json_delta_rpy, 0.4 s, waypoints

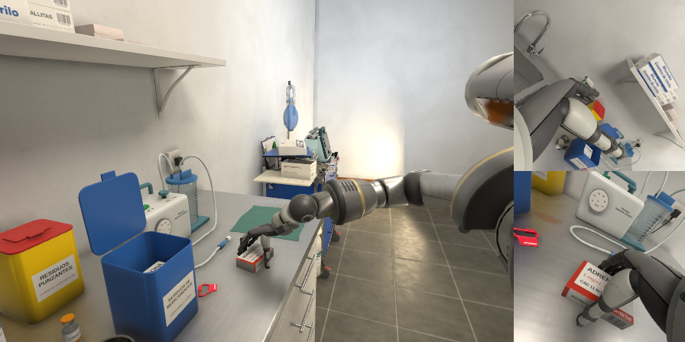R 629 -339 17, 19 23 -96, 97 -19 15, 76, tips 12 -6 105, 18 83 106, 3 82 106, -10 82 102, -23 82 89. L 524 235 515, 48 -88 -3, -84 -47 26, 81, tips 13 10 103, 18 -89 104, 3 -89 105, -11 -90 102, -24 -88 86. Camera 335 305 459, 38 -89 -26, -92 -38 -3

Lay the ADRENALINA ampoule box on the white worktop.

{"right": {"position": {"x": 0.2, "y": -0.1, "z": 5.6}, "rotation": {"roll": 0.0, "pitch": -0.1, "yaw": 0.0}, "grip": 1.00, "thumb": {"thumb_x": 0.5, "thumb_y": -4.8, "thumb_z": -1.3}, "index": {"index_x": -0.1, "index_y": 0.6, "index_z": 0.3}, "middle": {"middle_x": 0.0, "middle_y": 1.4, "middle_z": -0.1}, "ring": {"ring_x": -1.0, "ring_y": 2.0, "ring_z": 0.0}, "little": {"little_x": -0.2, "little_y": 2.6, "little_z": -0.9}}, "left": {"position": {"x": 0.1, "y": -0.2, "z": 0.1}}}
